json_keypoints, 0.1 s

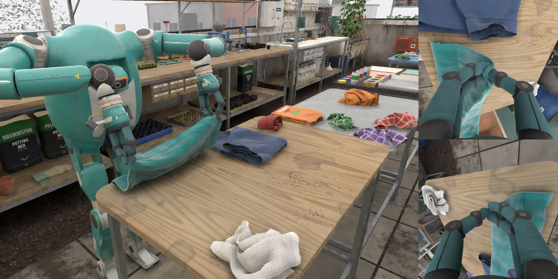R 539 -185 942, 43 0 -90, -90 0 -43, 0, tips 0 -7 144, 12 7 146, -12 4 146. L 532 171 974, 34 1 -94, 94 7 34, 0, tips 0 7 143, 12 -10 146, -12 -9 145. Base. Camera 1230 -560 1317, -65 65 -39, 71 70 -1
{"right": {"points": [487.6, -185.3, 1050.4, 547.9, -185.4, 946.1, 529.8, -185.3, 937.6], "thumb": [0.0, -6.9, 144.3], "index": [11.5, 7.5, 146.4], "middle": [-11.5, 4.3, 146.0]}, "left": {"points": [491.2, 168.9, 1087.0, 541.6, 171.2, 977.7, 522.8, 169.8, 970.8], "thumb": [0.0, 7.3, 142.8], "index": [11.5, -10.3, 145.6], "middle": [-11.5, -9.0, 145.2]}, "base": [0.0, 0.0, 0.000]}

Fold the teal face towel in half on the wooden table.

{"right": {"points": [502.5, -185.5, 1037.3, 563.0, -185.5, 933.2, 544.9, -185.4, 924.6], "thumb": [0.0, -5.7, 143.5], "index": [11.5, 5.7, 145.6], "middle": [-11.5, 3.9, 146.0]}, "left": {"points": [507.3, 169.7, 1071.9, 557.9, 172.0, 962.7, 539.1, 170.6, 955.8], "thumb": [0.0, -10.1, 132.6], "index": [11.5, 7.3, 137.1], "middle": [-11.5, 6.5, 137.7]}, "base": [0.2, 0.1, 0.000]}
